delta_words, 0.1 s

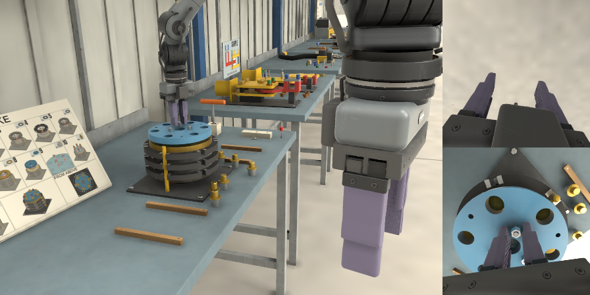R -143 337 1283, 0 100 1, 83 0 55, 22. L 124 191 321, 0 100 0, 56 0 83, 64. Base. Camera 523, -1 32 95, 100 3 0

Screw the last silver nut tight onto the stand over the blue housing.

R left 1 up 1 ccw 26 L right 0 B500500500
